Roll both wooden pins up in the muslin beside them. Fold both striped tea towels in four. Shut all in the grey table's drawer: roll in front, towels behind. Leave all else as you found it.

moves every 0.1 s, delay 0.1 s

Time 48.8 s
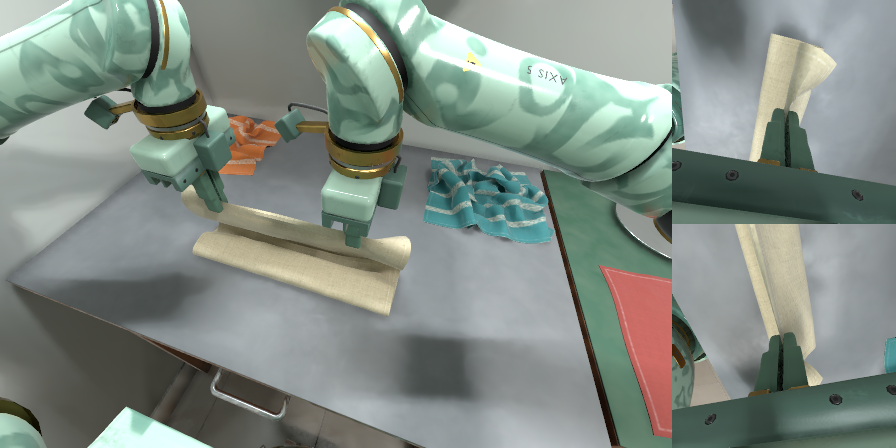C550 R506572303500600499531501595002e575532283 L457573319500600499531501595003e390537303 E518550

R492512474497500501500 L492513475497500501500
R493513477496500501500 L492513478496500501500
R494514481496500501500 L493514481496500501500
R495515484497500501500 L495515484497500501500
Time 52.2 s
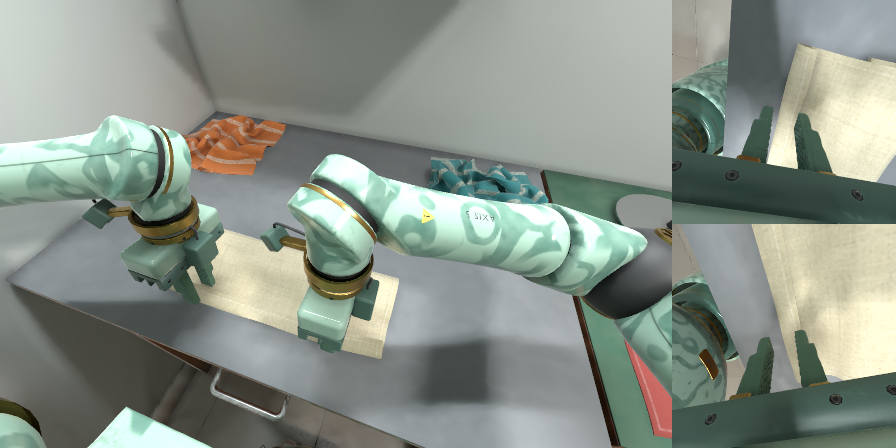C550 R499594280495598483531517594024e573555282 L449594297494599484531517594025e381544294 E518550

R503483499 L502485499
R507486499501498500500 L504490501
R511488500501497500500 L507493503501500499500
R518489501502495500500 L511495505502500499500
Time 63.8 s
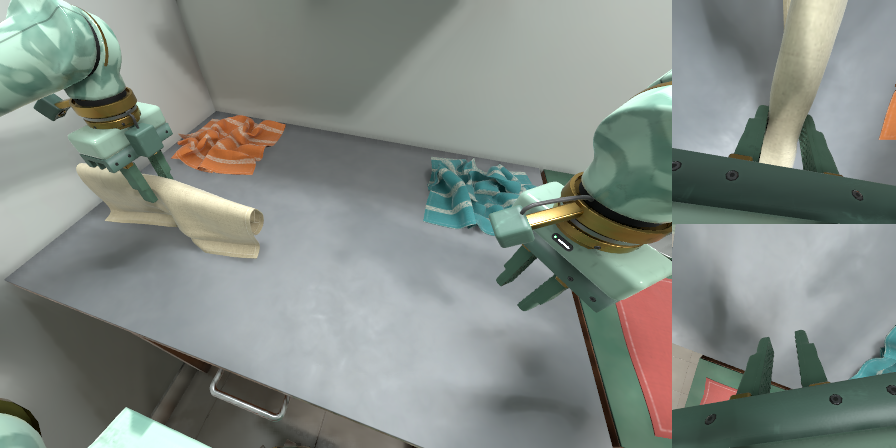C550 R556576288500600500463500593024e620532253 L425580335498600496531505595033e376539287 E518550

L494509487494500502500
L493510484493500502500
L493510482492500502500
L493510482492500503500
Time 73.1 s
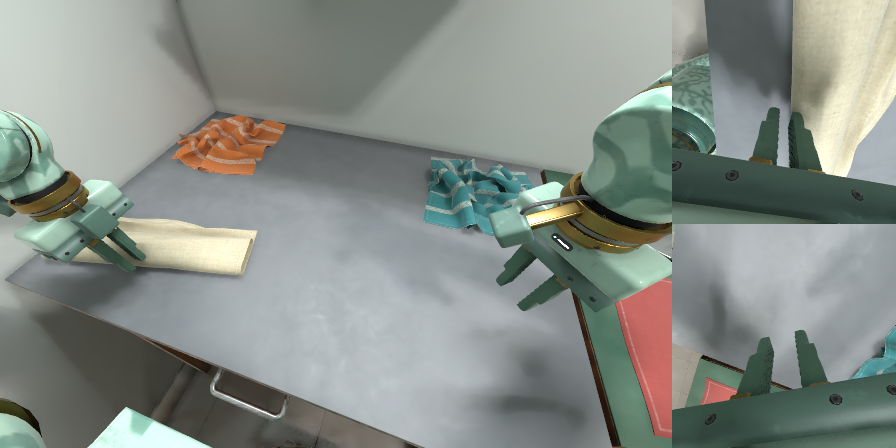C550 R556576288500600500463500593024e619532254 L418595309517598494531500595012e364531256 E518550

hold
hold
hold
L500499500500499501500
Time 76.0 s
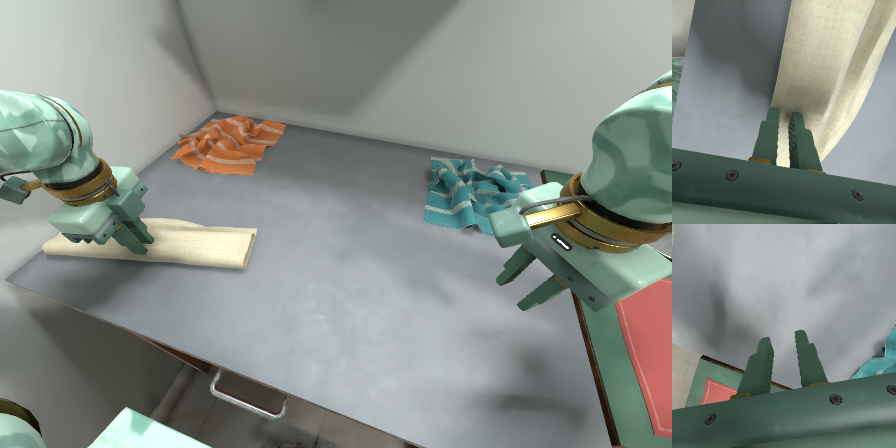C550 R556576288500600500463500593024e619532254 L418595318500600500508500600012e367534267 E518550

L501503513
L501504514
L501504515
L501505515
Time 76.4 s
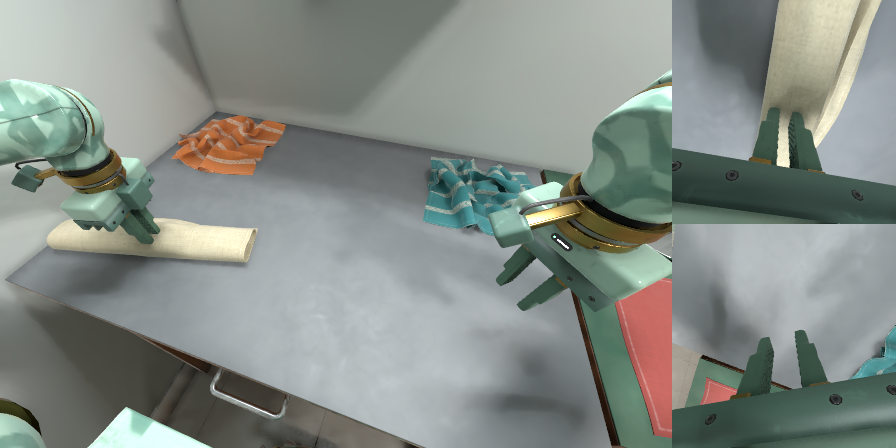C550 R556576288500600500463500593024e619532254 L418595324500600500508500600012e368535272 E518550

L501505513
L501506511
L500506506
hold
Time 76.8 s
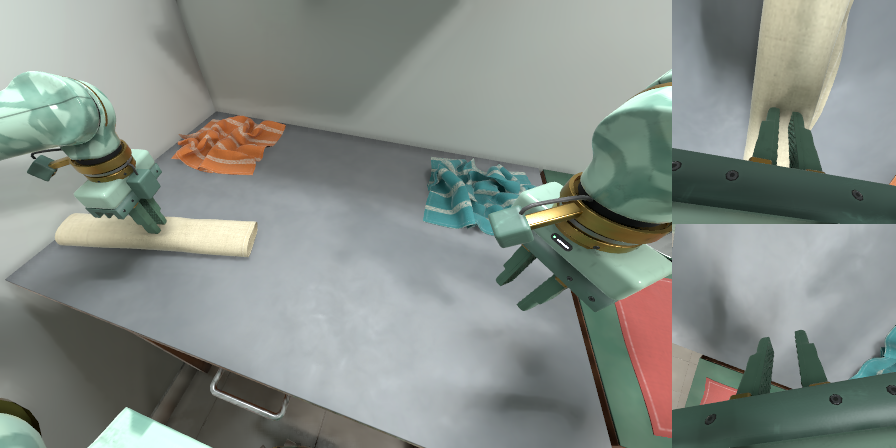C550 R556576288500600500463500593024e619532254 L419595329500600500508500600012e370537276 E518550

L500504499
hold
hold
L500504501
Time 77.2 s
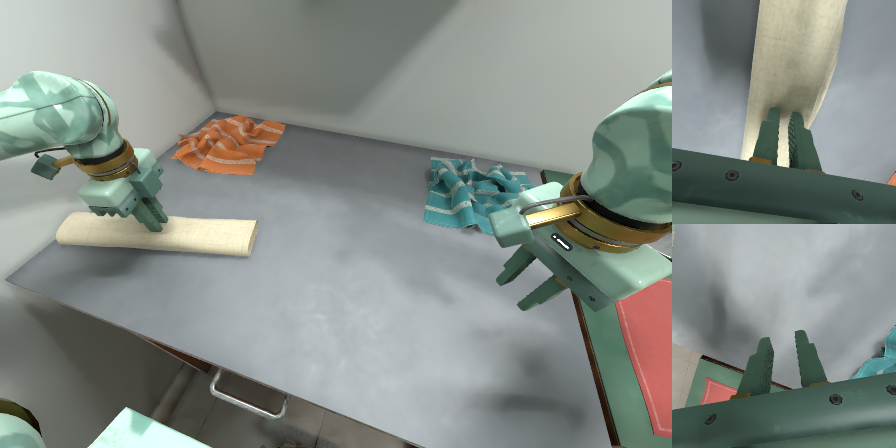C550 R556576288500600500463500593024e619532254 L419595330500600500508500600012e370537277 E518550

L500504503
L500504507
L501503509
L501502510
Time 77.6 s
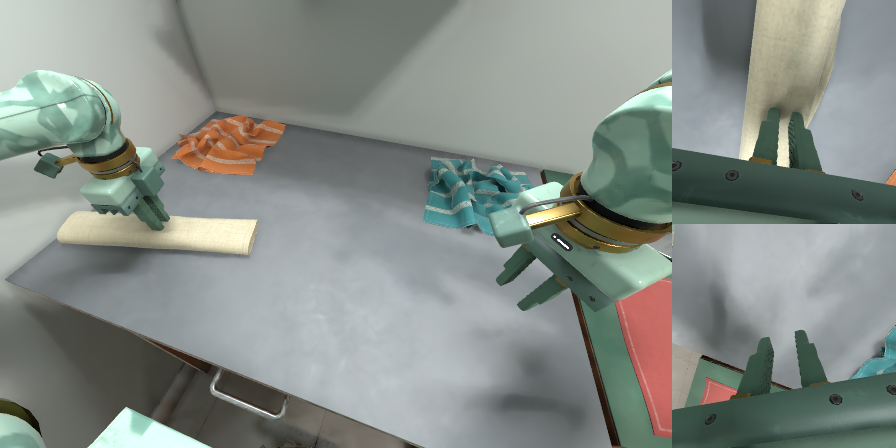C550 R556576288500600500463500593024e619532254 L419595332500600500508500600012e371538278 E518550

L501501511
L500502512
L501502511
L501502510
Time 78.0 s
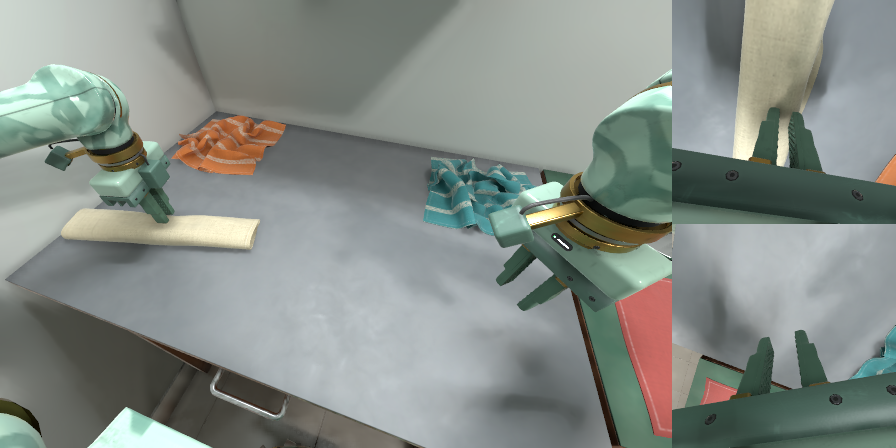C550 R556576288500600500463500593024e619532254 L419596336500600500508500600012e372539281 E518550

L501502510
L500502509
L500502506
L500502503
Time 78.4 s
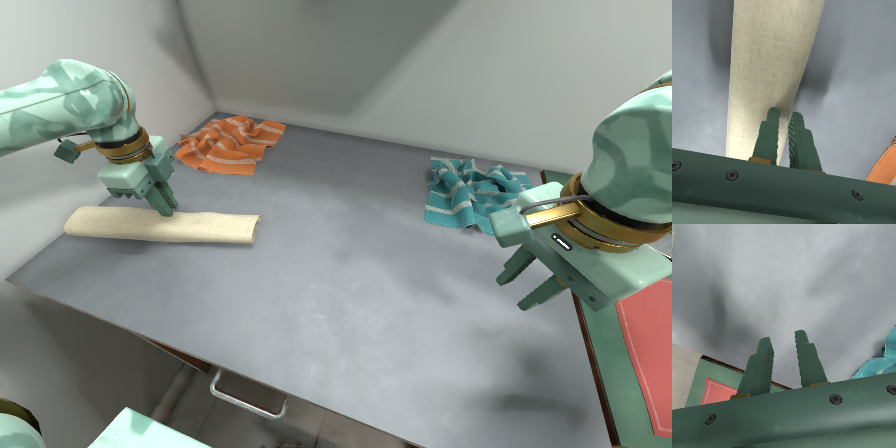C550 R556576288500600500463500593024e619532254 L420596340500600499508501600012e374541284 E518550

hold
hold
hold
L500501499
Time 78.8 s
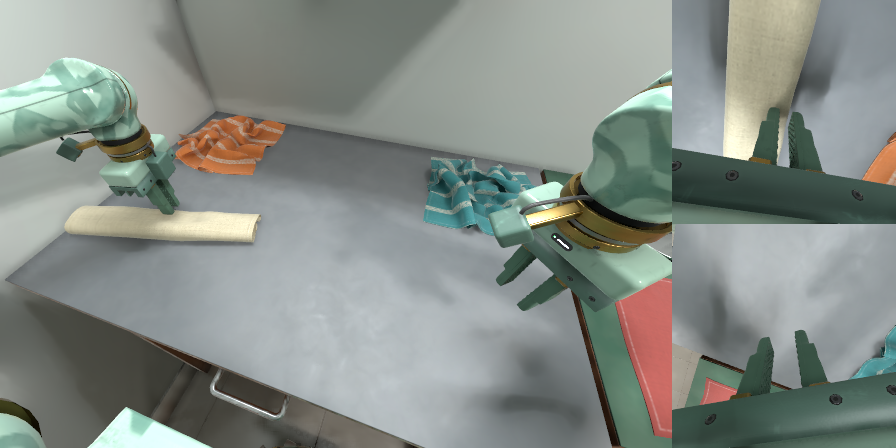C550 R556576288500600500463500593024e619532254 L420596341500600500508500600012e374541285 E518550

L500499500
L500497500
L500495500
L500492500
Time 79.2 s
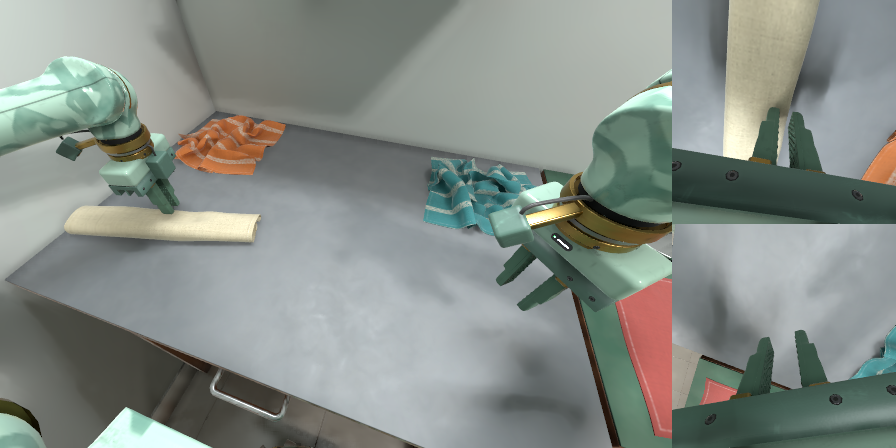C550 R556576288500600500463500593024e620532253 L420595341500600500508500600012e375541285 E518550

L499490501
L500486502
L500482503e500494501
L500477503
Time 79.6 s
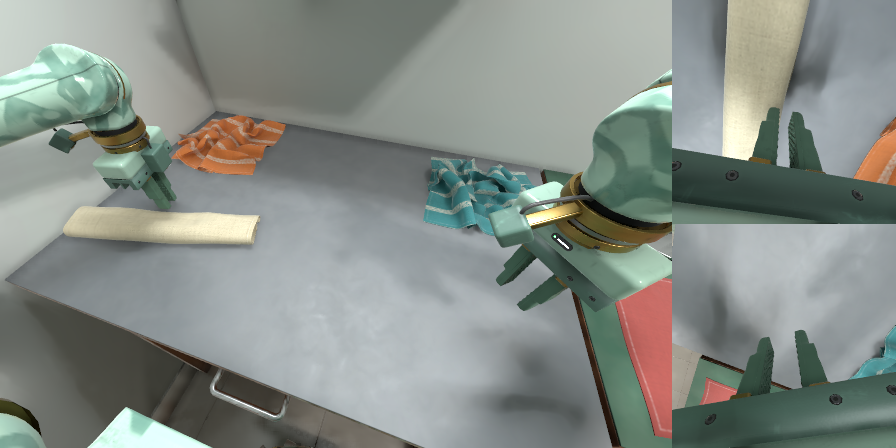C550 R556576288500600500463500593024e620532254 L420591342500600500508500600012e375540285 E518550

L500475503
L500479503
L500484503
L500491501
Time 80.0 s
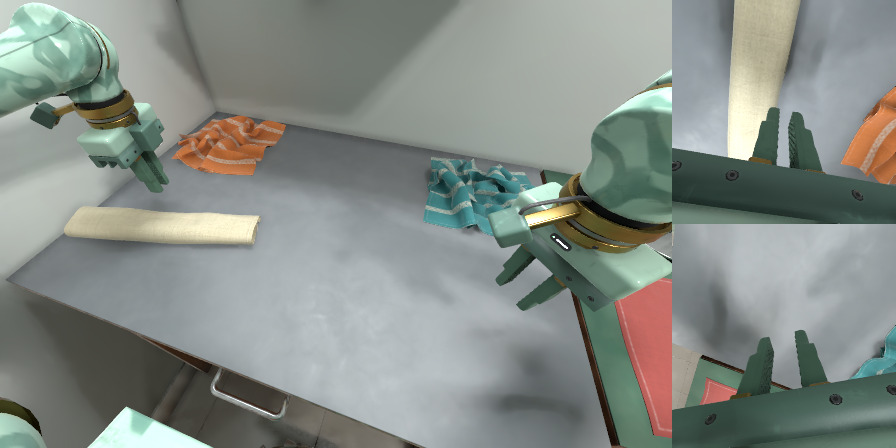C550 R556577288500600500463500593024e619532254 L420582343500600500508500600012e376538287 E518550

hold
hold
hold
L501500501501499500540
L501499504501497499540
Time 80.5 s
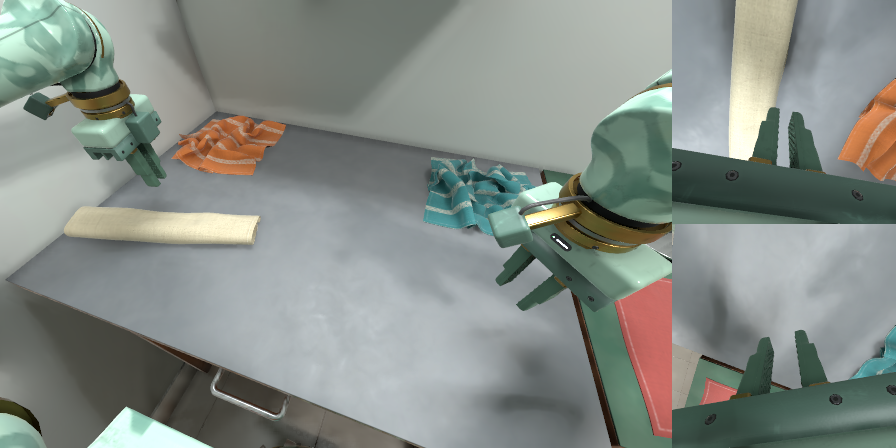C550 R556577288500600500463500593024e620532254 L420580344500600500508500600012e376538287 E518550

L501498508501494499540
L502498512502491499532
L503498516503489498500
L503497519503487498500
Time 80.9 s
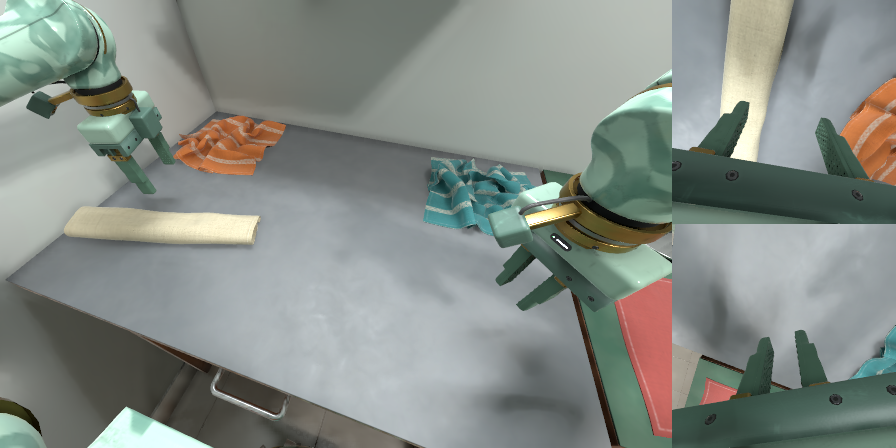C550 R556577288500600500463500593024e620532254 L421580347501600501500499600080e377538289 E518550

L504497522503485498500
L504497523504484498500
L504497524504484497500
L504496524504483497500
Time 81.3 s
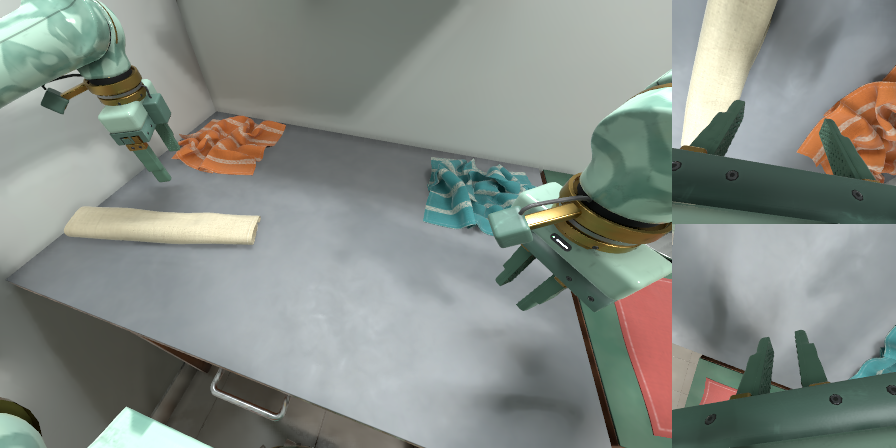C550 R556577288500600500463500593024e619532254 L422579356503600506479495598080e381538294 E518550

L504497524504483497500
L504497524505483497500
L504498523504484498500
L504498521504485498500
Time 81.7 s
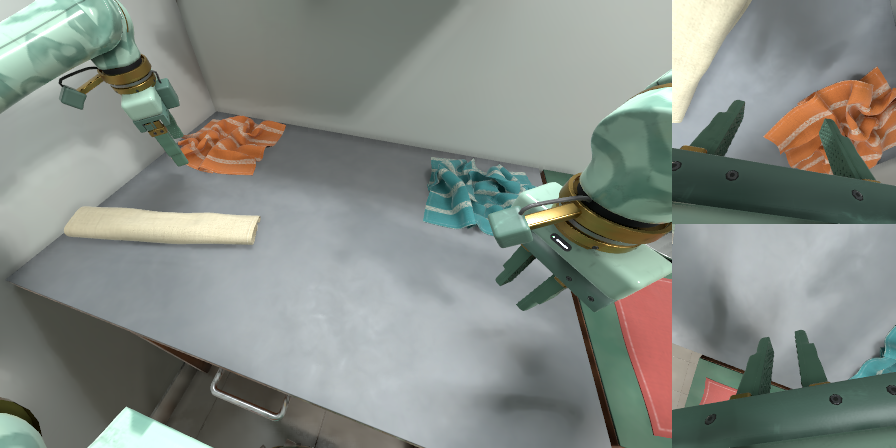C550 R556577288500600500463500593024e619532254 L423578366505599512456491589080e385539298 E518550

L503500520504485497500
L503500520504485496500
L504502520504485495500
L504503521504485495500
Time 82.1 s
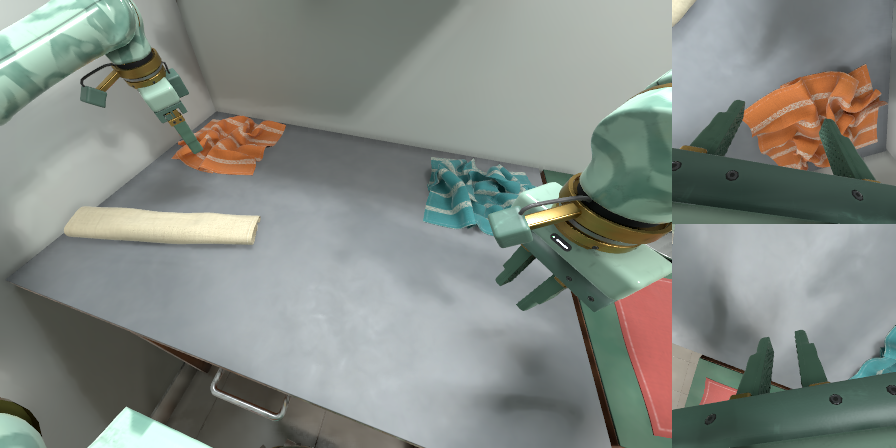C550 R556577288500600500463500593024e620532254 L425578375506598518437490577080e389539302 E518550

L504504521504484495500
L505504522504484494500
L505505521504484494500e508500507
L504505520504484494500
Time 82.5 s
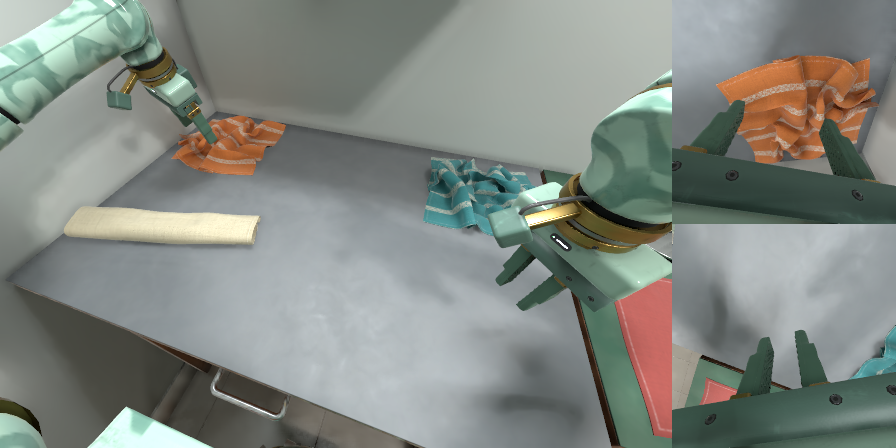C550 R556577288500600500463500593024e620532254 L427580384509596525420492560080e393541306 E518550

L504505519504485494500
L503504517503487494500
L503504515503489495500
L502503512503491496500
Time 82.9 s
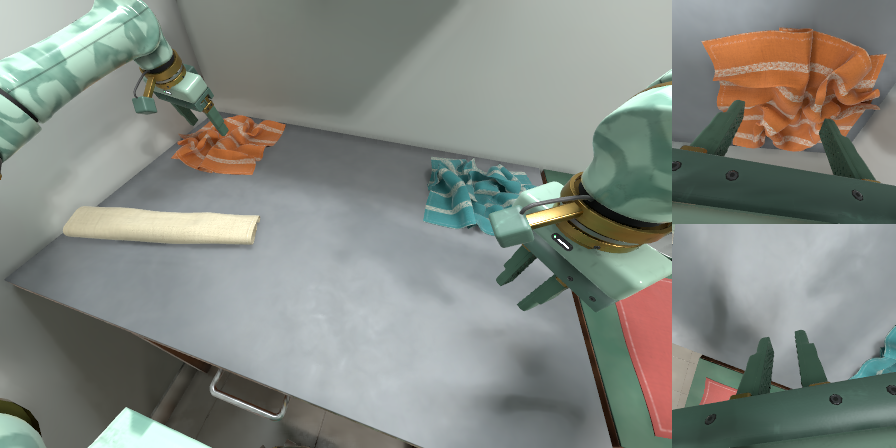C550 R556576288500600500463500593024e619532253 L428582392511594531409497541080e396541308 E518550

L502502508502493497500
L501501505502496498500
L501500502501498499500
hold
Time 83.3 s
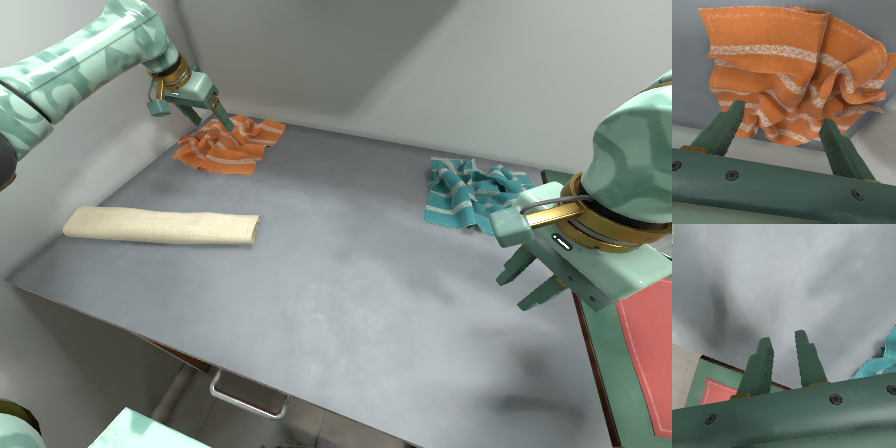C550 R556576288500600500463500593024e619532253 L429583396512593535405500532080e398542310 E518550

L500499500
hold
L500500500
L500504501
L501510503
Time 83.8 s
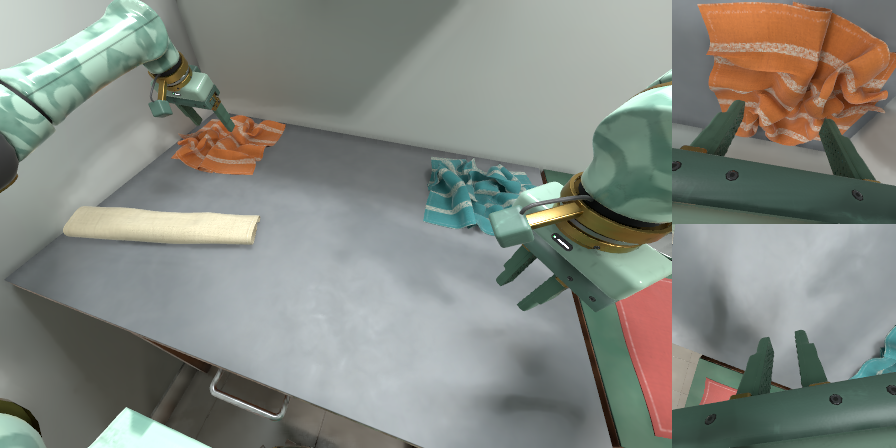C550 R556576288500600500463500593024e619532253 L429583397512593536405500531080e398542310 E518550

L502518506
L503523508
L503526509
L503525509
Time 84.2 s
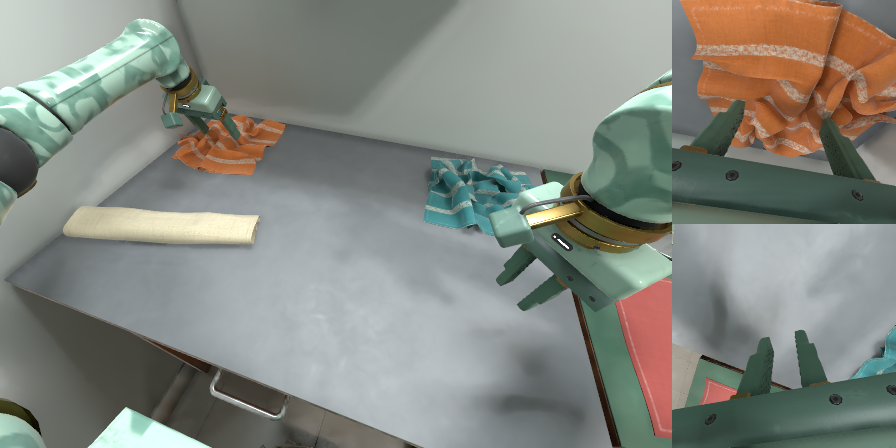C550 R556576288500600500463500593024e619532253 L430591400512593535405500531080e401545311 E518550

L503520507
L502514505
hold
L500502500
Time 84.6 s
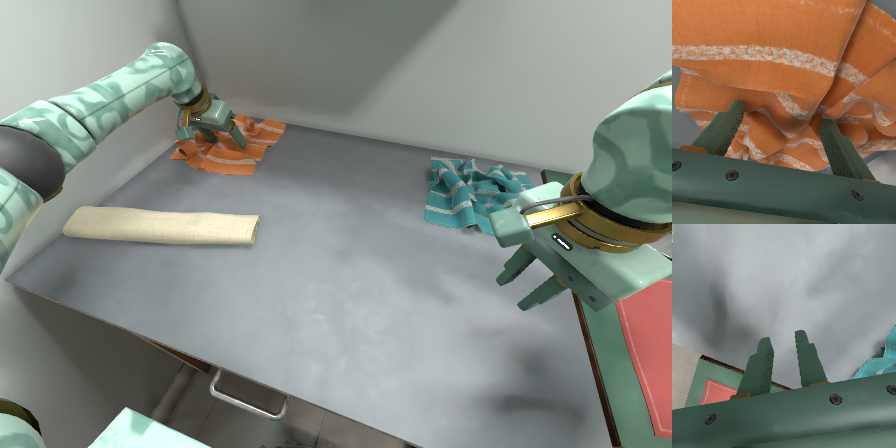C550 R556576288500600500463500593024e619532253 L431599402512593535405500531080e405548313 E518550

hold
hold
hold
L506499497
L513499495
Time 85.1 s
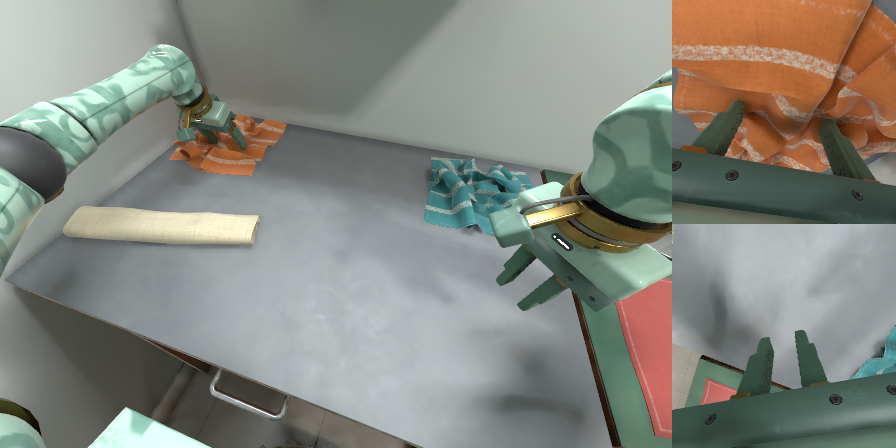C550 R556576288500600500463500593024e619532253 L431600402512593536405500531080e405549313 E518550

L522499491
L530499488
L538499485
L543500483e506498503
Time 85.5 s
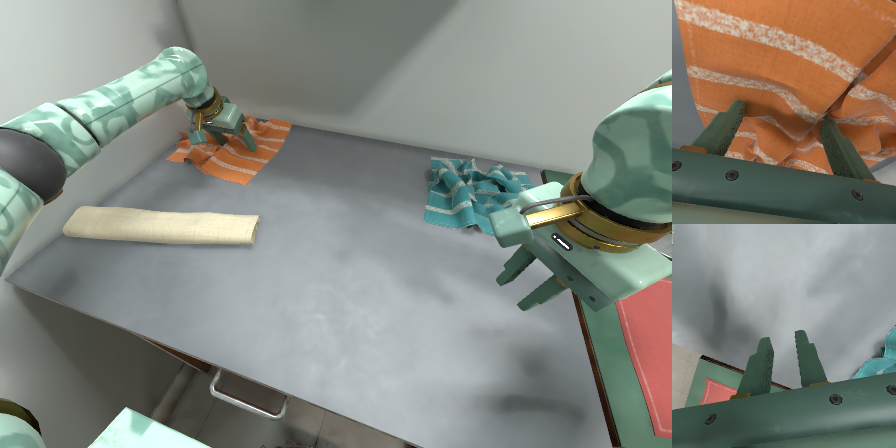C550 R556576288500600500463500593024e620532253 L440599399512593536405500531080e405549313 E518550

L545500482
L545499482500500500500
L542499483
L539499484
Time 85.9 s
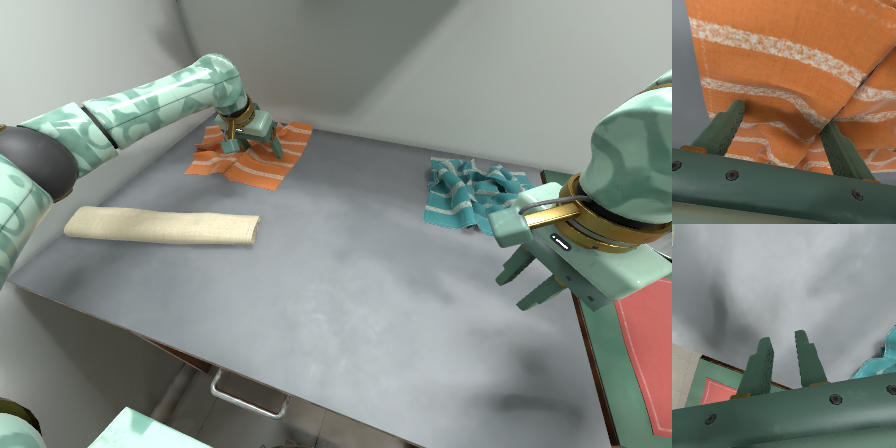C550 R556577288500600500463500593024e619532254 L458600393512593536405500531080e408549315 E518550

L534499484
L531499484
L531499483
L532500482
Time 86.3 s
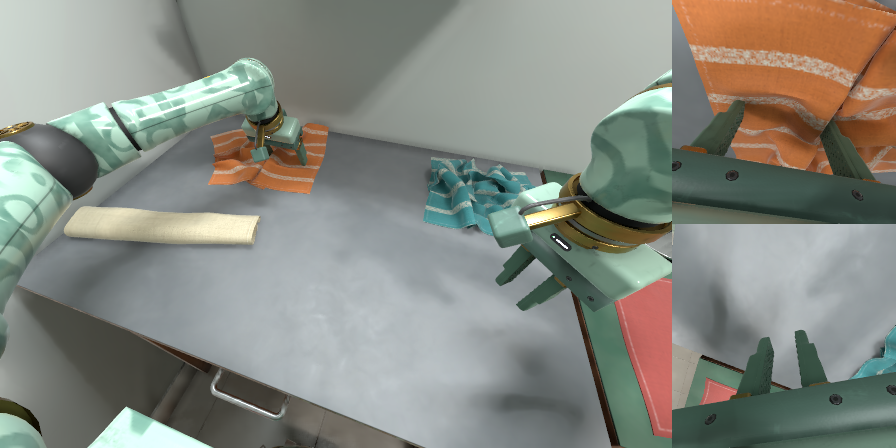C550 R556577288500600500463500593024e619532254 L473600386512593536405500531080e414549317 E518550

L531500482
L530499482500500501500
L528499482
L526499483
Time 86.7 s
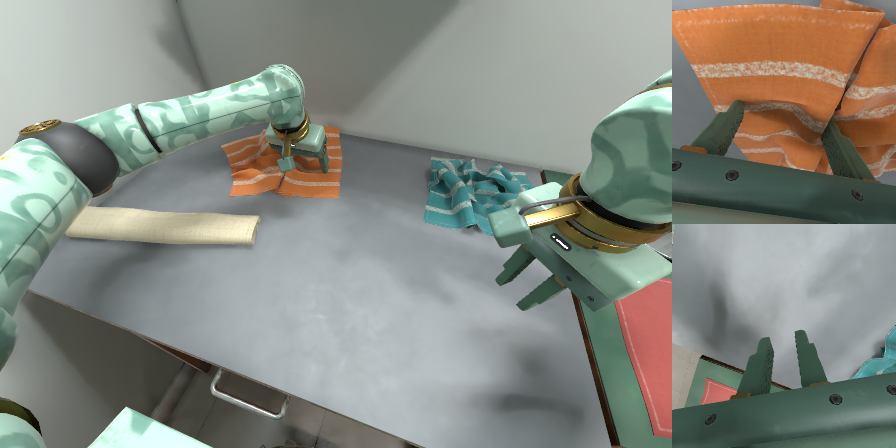C550 R556577288500600500463500593024e620532254 L486600379511593536405500531080e420550319 E518550

L521499485
L518499487
L513500490
L509500494
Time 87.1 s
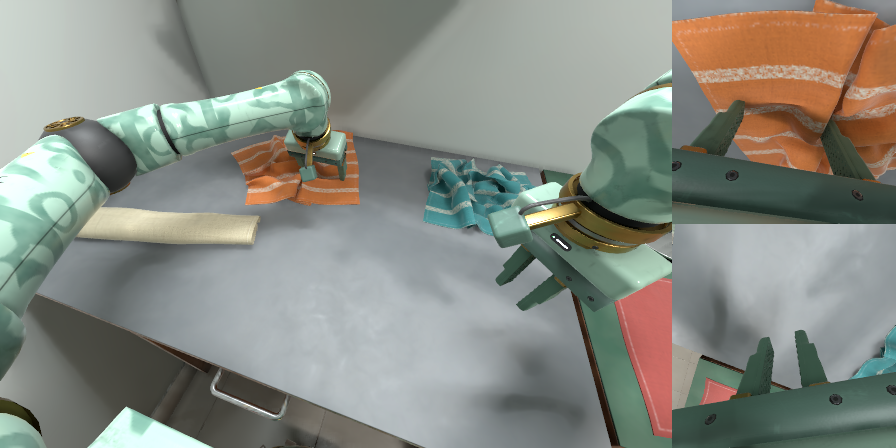C550 R556577288500600500463500593024e619532254 L495600373511593536405500531080e425550320 E518550

L504499497
hold
hold
hold
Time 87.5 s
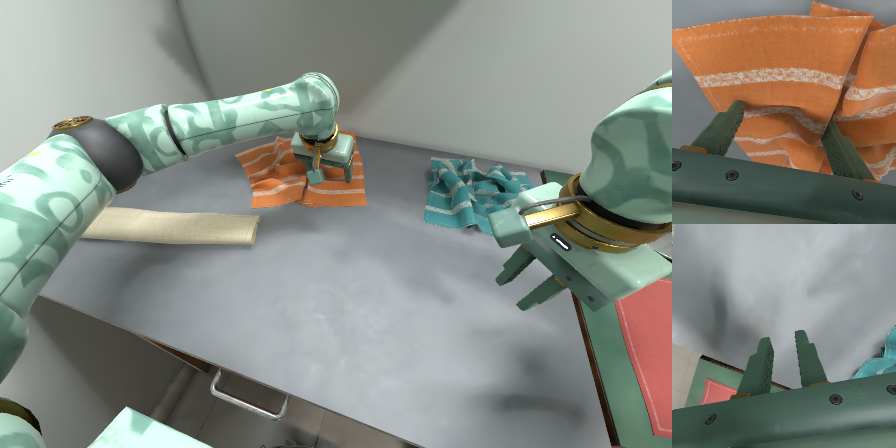C550 R556577288500600500463500593024e619532254 L498600371511593536405500531080e426550320 E518550

L505500497
L512500494e508497503
L521499491e515496504
L526499488
L530499487
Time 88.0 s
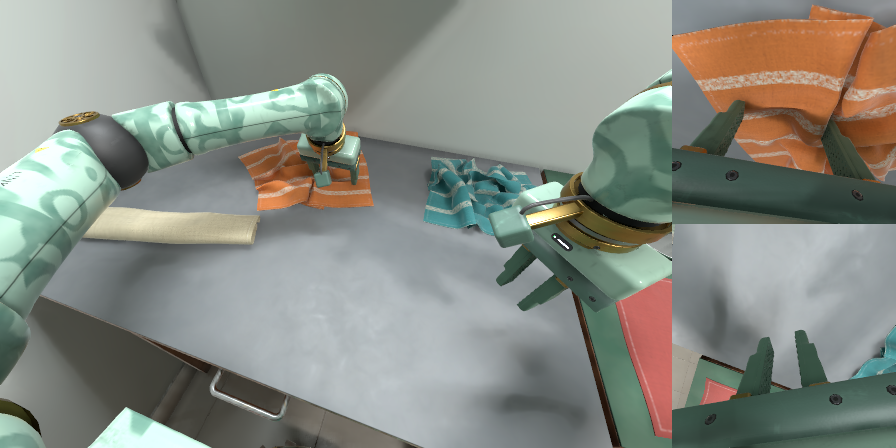C550 R556576288500600500463500593024e619532253 L502600369511593536405500531080e429549321 E518550

L529500487
L524499489
L516499492
L508499496
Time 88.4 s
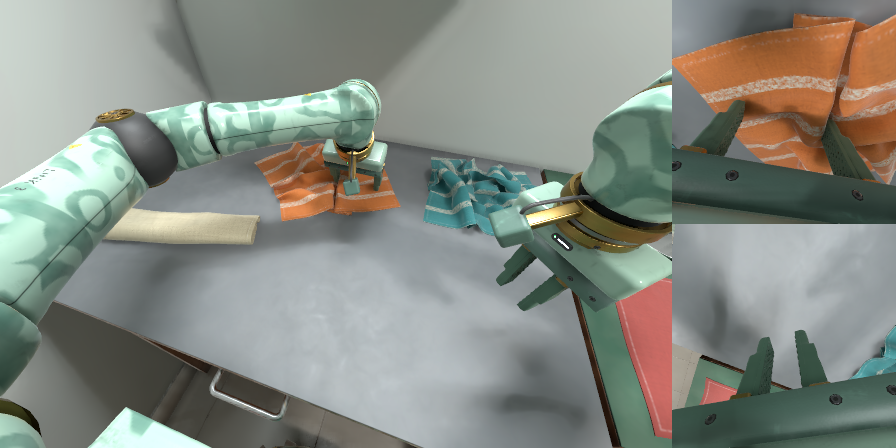C550 R556576288500600500463500593024e619532253 L514600364511593536405500531080e439548322 E518550

hold
hold
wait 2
L500499498
L498499494
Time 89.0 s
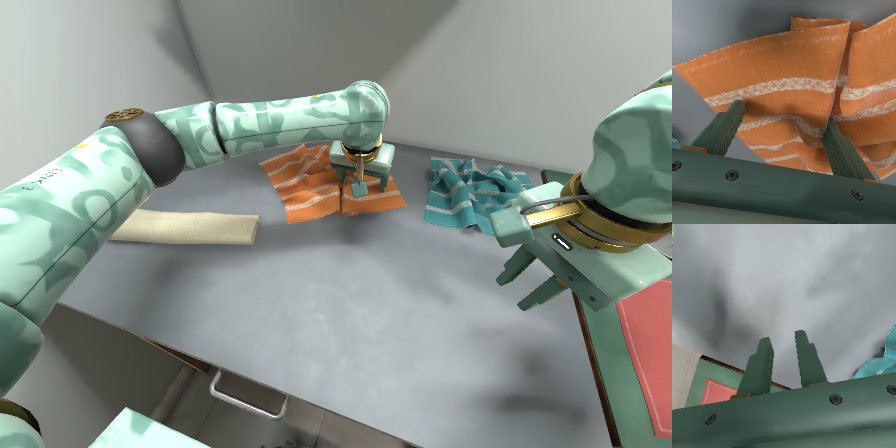C550 R556576288500600500463500593024e619532253 L516599363511593536405500531080e441548322 E518550

L497499489
L494500482
L493500477
L492500474
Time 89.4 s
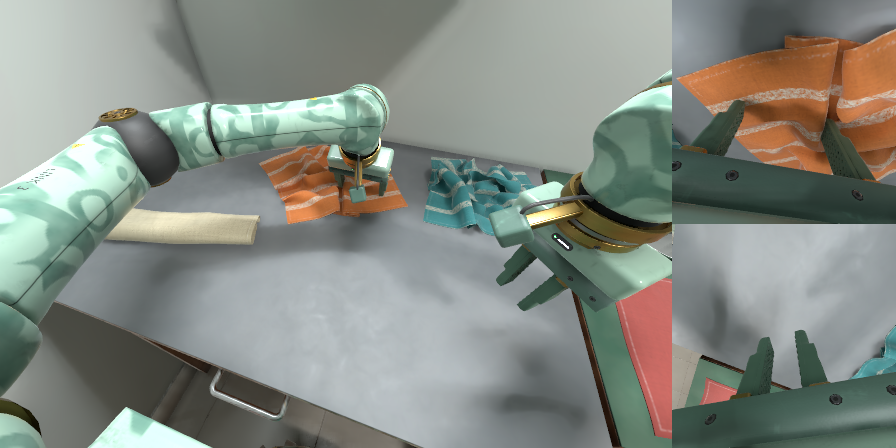C550 R556576288500600500463500593024e619532253 L515599359512593536405500531080e438548322 E518550

L492499474
L494499479
L496500485
L498500492
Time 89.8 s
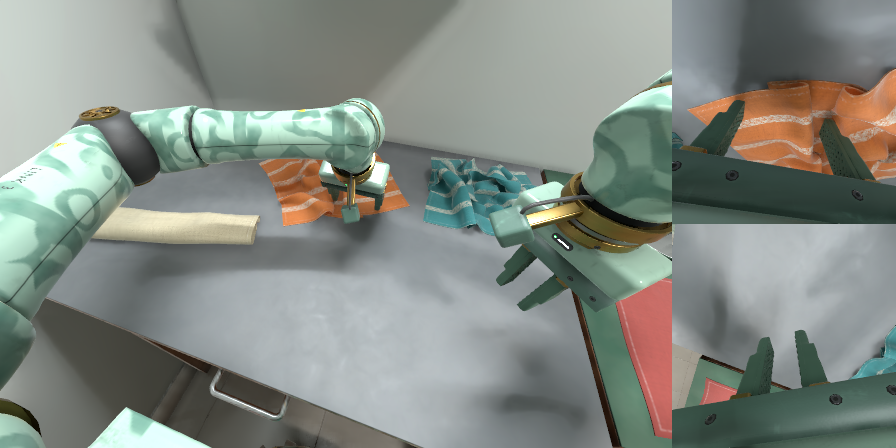C550 R556576288500600500463500593024e619532254 L512599349512593536405500531080e434548322 E518550

hold
hold
hold
R499499502500500500512 L499496499500501501460
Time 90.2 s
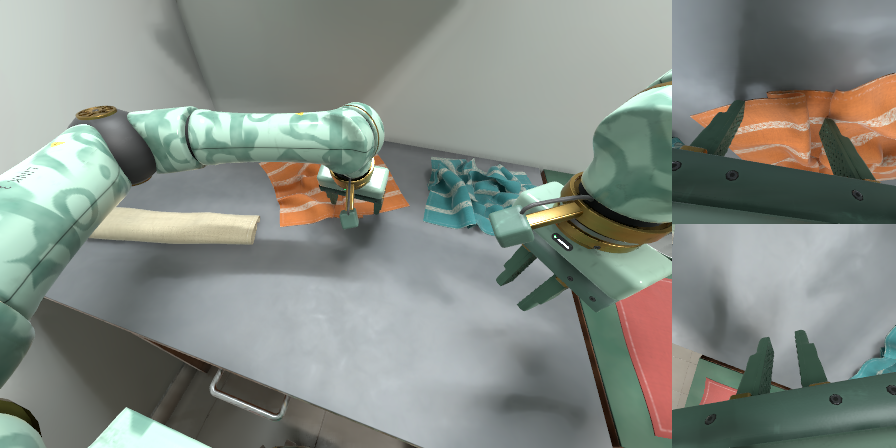C550 R556576288500600500463500593024e619532253 L512599347512593535405500531080e433547322 E518550

R498499505 L498491498500502501460
R497499509500501500500 L497485497499503502461
R496500512 L496481497498505502500
R495500517500502500500 L495478497498506503500
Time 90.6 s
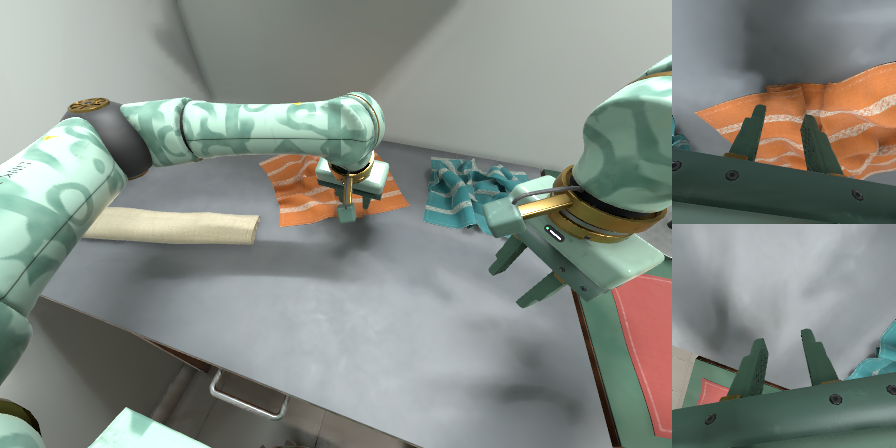C550 R555576291500600500464500593036e618532255 L511595346511593534406498534036e433545322 E518550

R494500520 L494478497498507503500
R493499523501502500500 L494481497498508504500
R493499524501503500500 L493484497498508504500
R492499525500503500500 L491489497497508504500
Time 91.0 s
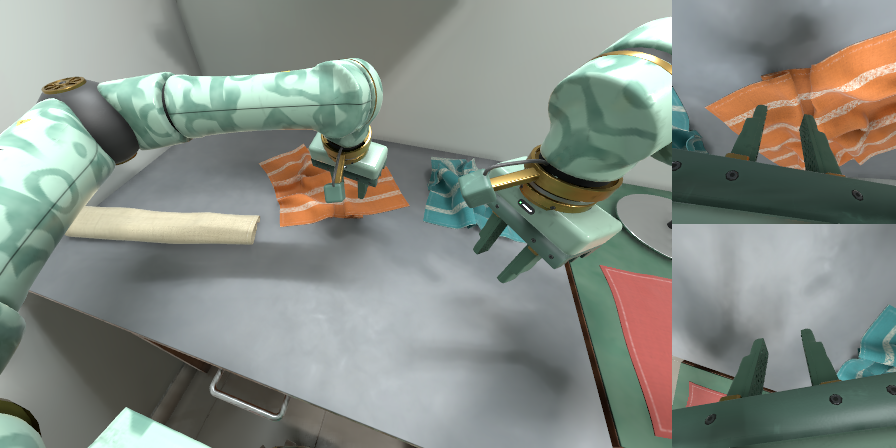C550 R553576299500600500466500594036e614531260 L509587345510595531410495544036e431540322 E518550

R492500526500503500500 L490491497497509504500
R491500526501503500500 L487493497497510504500
R492499524501503500500 L485494497496511504500
R492499522 L483495498496513504500
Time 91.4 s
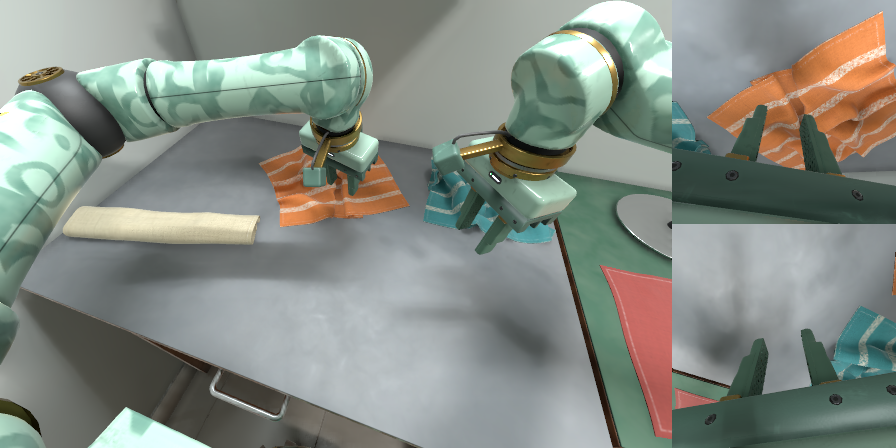C550 R549576310500600499471500596036e608530266 L504584344509596525417493556036e428537322 E518550

R493499521501502500500 L482495498496514505500
R493500520 L481496497496514505500
R493500518501502500500 L481496497496514505500
R492500518e485503510 L481496498495514504500
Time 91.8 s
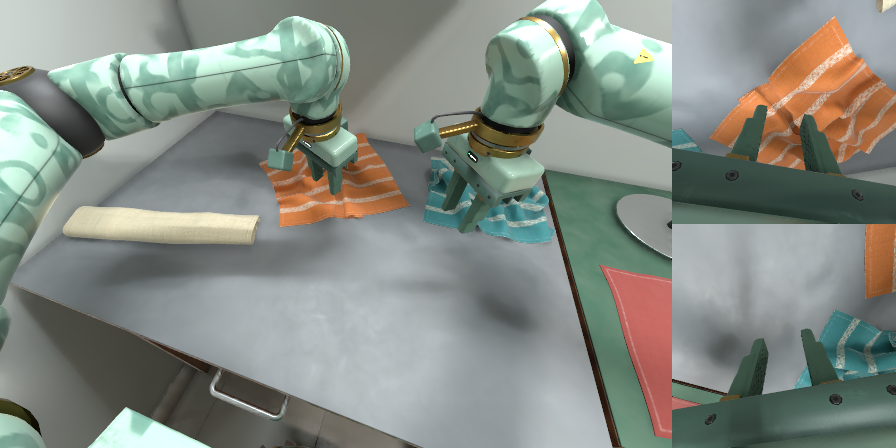C550 R546576319500600500473500596036e602529271 L496582343506598518431491572036e423536321 E518550

R491501519500501500500 L481496498495513504500
R491502519500502500500 L483498498496512504500
R492502519 L484499498497512503500
R492502519501502500500 L486500498497512503500
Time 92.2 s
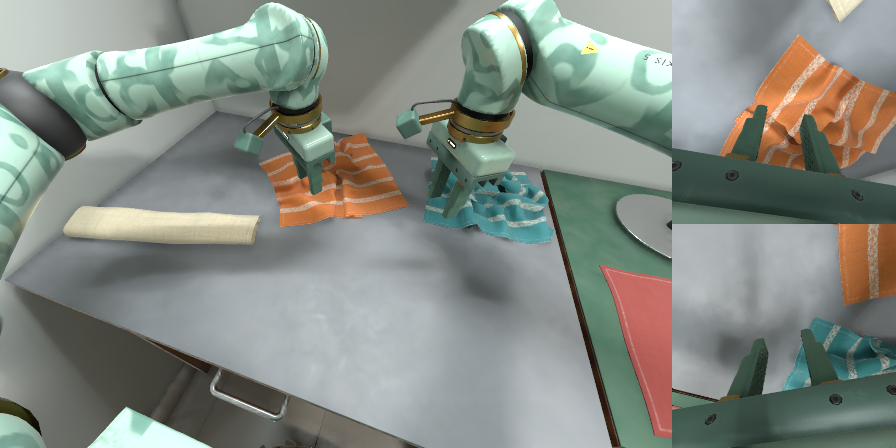C550 R543577327500600499476501597036e595530275 L489581343504599511446493584036e418536319 E518550

R492502518 L486501498497512503500
R492503517501501500500 L487503497496512502500
R492503517501501500500 L487503497496512502500
R492503515 L487504497497512502500
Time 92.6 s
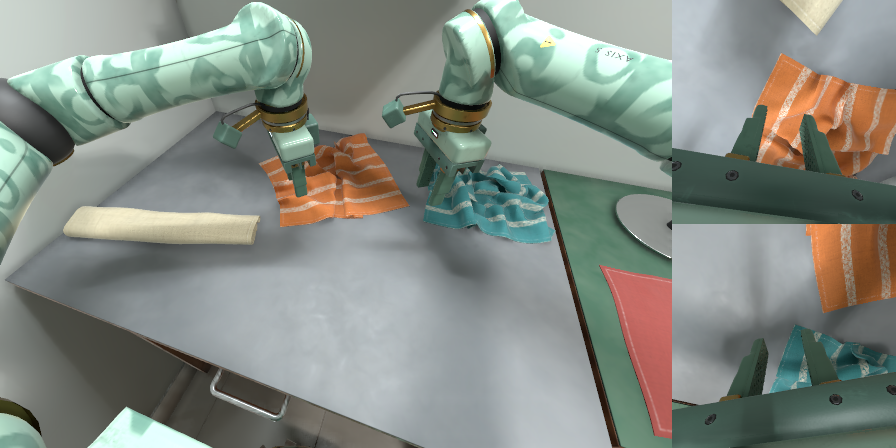C550 R540579335500600500477500597036e587530279 L483582342502600506462496592036e414537318 E518550

R493502513500501500500 L488504497497512501500
R495502511 L489505497497510501500
R496501509501501500500 L490504498498508501500
R497501506 L494503498498506501500
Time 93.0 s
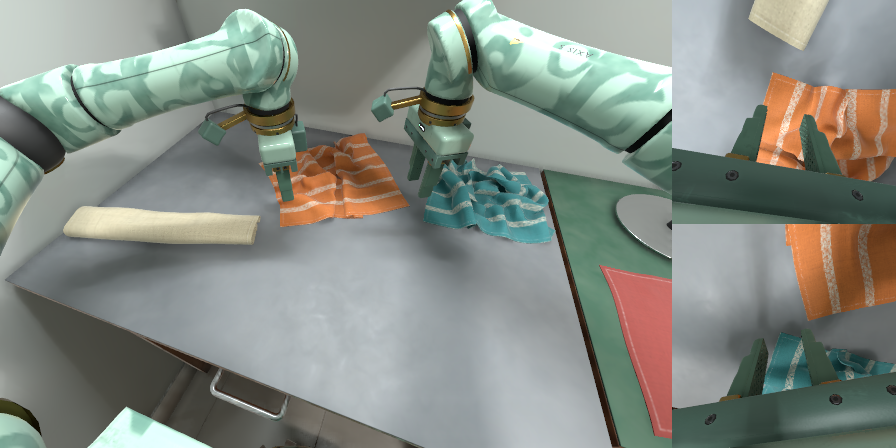C550 R537580340500600499478501598036e580530281 L478584341501600501477499597036e411539316 E518550

R498500504 L496501498499504501500
hold
L499500500500501500500
hold
